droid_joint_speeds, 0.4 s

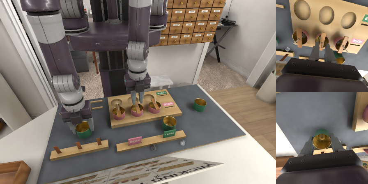R joints 1 51 25 100 2 3 -4, 402 -197 48, 1 0 -100, 0 100 0, 54. L joints -28 32 38 100 -1 10 29, 350 36 107, 0 1 -100, 0 100 1, 21. Torso joints 894. Base. Camera 796 -77 513, -76 20 -62, 24 97 1

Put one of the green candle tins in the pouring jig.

[-0.34, -0.44, 0.06, 0.50, 0.07, -0.13, 0.27, 0.53, 0.35, -0.28, -0.02, 0.24, 0.07, 0.07, -0.41, 0.23, 0.000, 0.000, 0.000, 0.000]
